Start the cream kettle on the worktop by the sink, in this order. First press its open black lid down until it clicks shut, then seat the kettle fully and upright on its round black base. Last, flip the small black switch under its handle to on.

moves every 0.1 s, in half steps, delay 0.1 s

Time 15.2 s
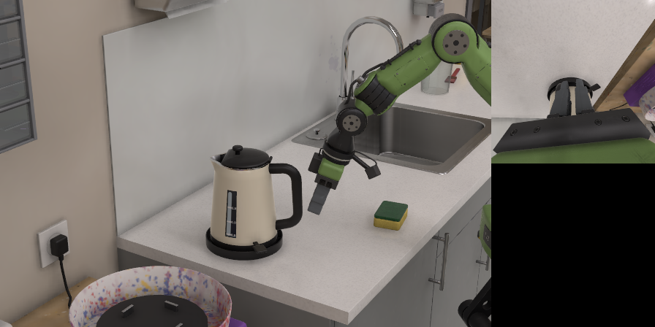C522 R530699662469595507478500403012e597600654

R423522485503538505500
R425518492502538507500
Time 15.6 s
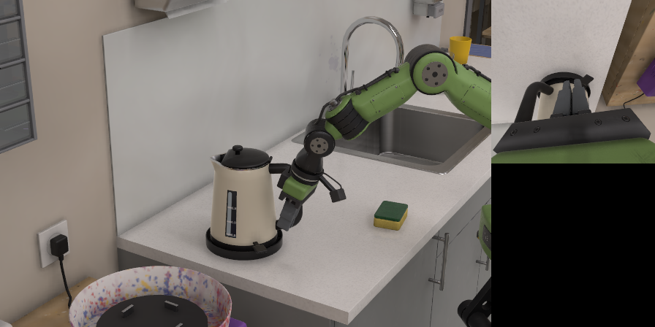C522 R513704656470594517453501412007e585614647

R446512497503528505500
R465508499501518504500
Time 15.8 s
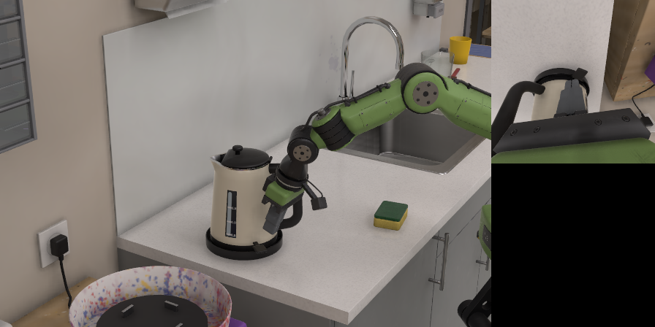C522 R505706656471593521442501418000e580623643

R483502501501510503500
hold
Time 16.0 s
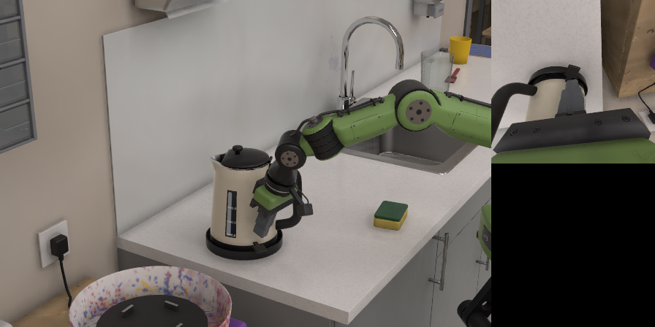C522 R501708655472593524436500423000e578630641

R502496501
hold
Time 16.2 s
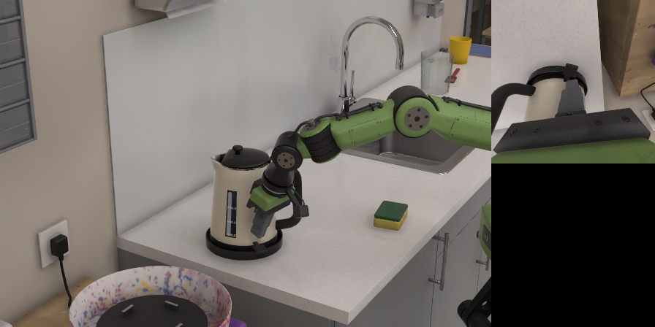C522 R500708655472593525435500424000e577632640

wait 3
R503498503
hold
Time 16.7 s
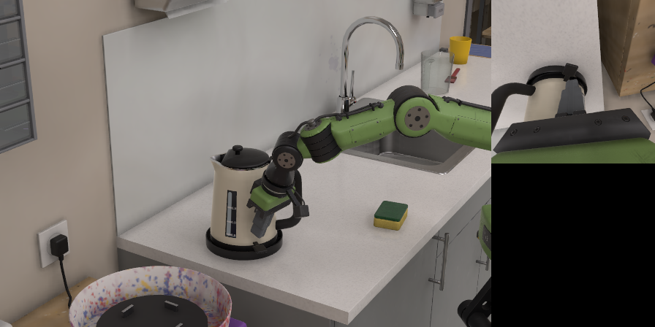C522 R500708655472593525435500424000e577632640

hold
hold
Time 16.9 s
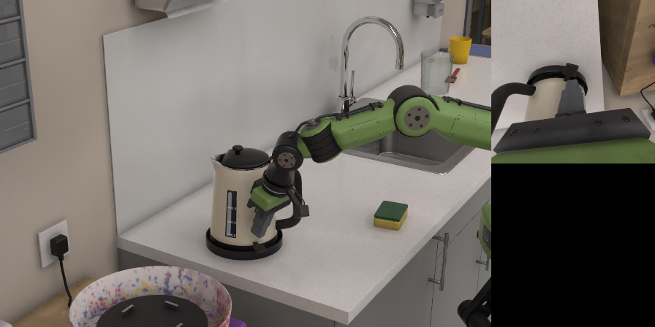C522 R500708655472593525435500424000e577631641

R502514501
R502530501
R502532501
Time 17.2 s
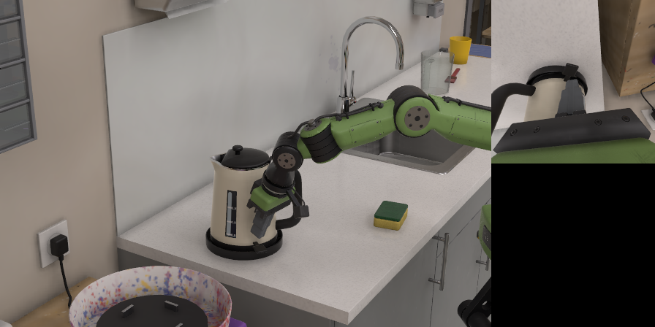C522 R500709655472593525435500424000e577632641

R502524501
R504522501
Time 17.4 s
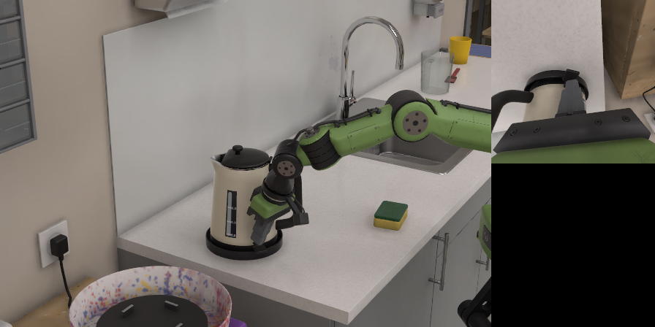C522 R500713655472593525435500424000e576634641

R504518501
R504512501
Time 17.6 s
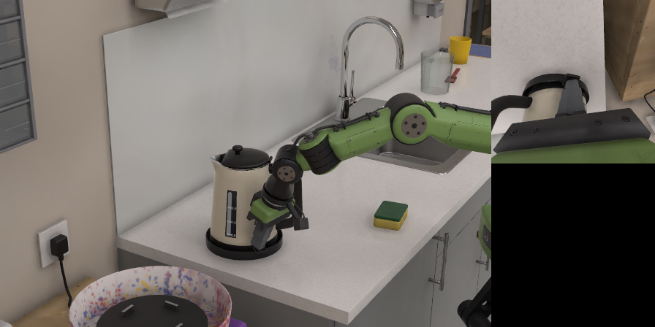C522 R500716655472593525435500424000e576636641

hold
hold
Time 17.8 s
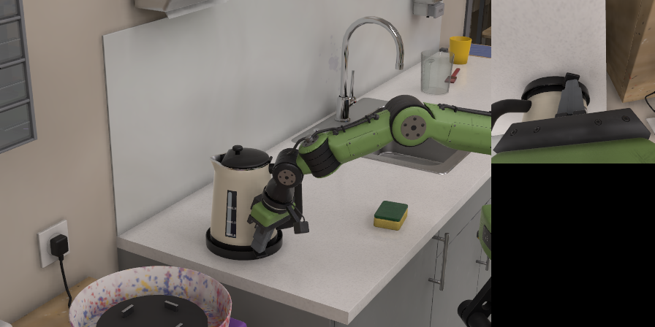C522 R500717655472593525435500424000e576637641

hold
R507478498
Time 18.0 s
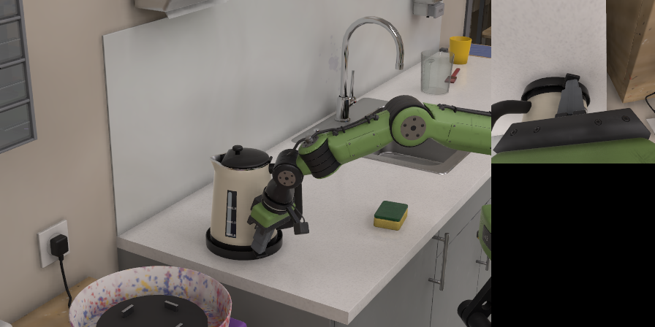C522 R500717655472593525435500424000e576637641

R513458492500500500517
R522440484
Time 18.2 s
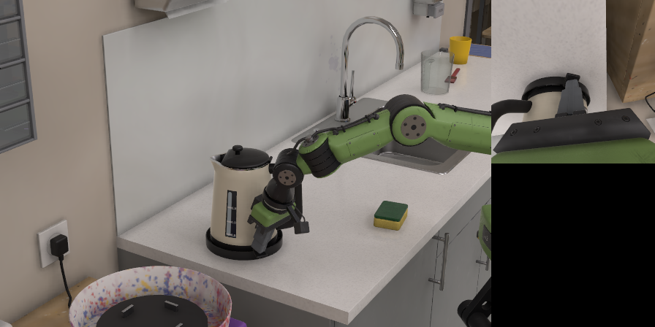C522 R500716655472593525435500424000e576635641

R531428477500500500540
R537420470500500500540
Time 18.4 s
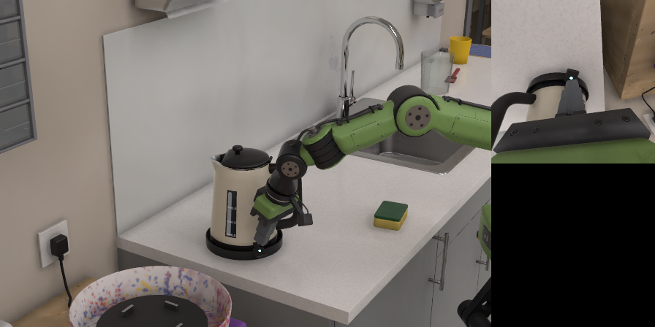C522 R502710653472593525435500424000e578629640

R542418468500500500540
R543422466498500499540
